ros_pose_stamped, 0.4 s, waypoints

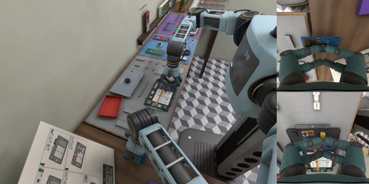R 355 -95 10, 1 9 -100, -99 13 0, 0, tips 19 -8 109, 19 8 109, -19 6 108, -19 -6 108. L 416 303 31, 14 -1 -99, 12 99 1, 8, tips 19 12 109, 19 -12 109, -19 -6 107, -19 6 107. Base. Camera 318 499 586, 24 -64 -73, -95 -30 -5
right_pose: {position: {x: 0.3554, y: -0.0953, z: 0.0097}, orientation: {x: -0.659, y: 0.750, z: 0.028, w: 0.034}}
right_gripper: {position: 0.0001}
right_thumb: {thumb_x: 0.0186, thumb_y: -0.0079, thumb_z: 0.1094}
right_index: {index_x: 0.0186, index_y: 0.0084, index_z: 0.1094}
right_middle: {middle_x: -0.0186, middle_y: 0.0057, middle_z: 0.1077}
right_ring: {ring_x: -0.0186, ring_y: -0.0061, ring_z: 0.1078}
left_pose: {position: {x: 0.4162, y: 0.3034, z: 0.0308}, orientation: {x: 0.061, y: 0.996, z: -0.001, w: 0.070}}
left_gripper: {position: 0.0076}
left_thumb: {thumb_x: 0.0186, thumb_y: 0.0119, thumb_z: 0.1090}
left_index: {index_x: 0.0186, index_y: -0.0119, index_z: 0.1090}
left_middle: {middle_x: -0.0186, middle_y: -0.0061, middle_z: 0.1074}
left_ring: {ring_x: -0.0186, ring_y: 0.0059, ring_z: 0.1074}
base: {forward: 0.0000, left: 0.0000, turn_left: 0.000}

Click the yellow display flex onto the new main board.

right_pose: {position: {x: 0.3577, y: -0.0956, z: 0.0002}, orientation: {x: -0.663, y: 0.748, z: 0.029, w: 0.033}}
right_gripper: {position: 0.0000}
right_thumb: {thumb_x: 0.0186, thumb_y: -0.0039, thumb_z: 0.1060}
right_index: {index_x: 0.0186, index_y: 0.0013, index_z: 0.1042}
right_middle: {middle_x: -0.0186, middle_y: 0.0014, middle_z: 0.1049}
right_ring: {ring_x: -0.0186, ring_y: -0.0018, ring_z: 0.1051}
left_pose: {position: {x: 0.4164, y: 0.3034, z: 0.0306}, orientation: {x: 0.061, y: 0.996, z: -0.002, w: 0.070}}
left_gripper: {position: 0.0000}
left_thumb: {thumb_x: 0.0186, thumb_y: 0.0073, thumb_z: 0.1058}
left_index: {index_x: 0.0186, index_y: -0.0055, index_z: 0.1046}
left_middle: {middle_x: -0.0186, middle_y: -0.0024, middle_z: 0.1048}
left_ring: {ring_x: -0.0186, ring_y: 0.0022, ring_z: 0.1048}
base: {forward: -0.0002, left: -0.0002, turn_left: 0.000}
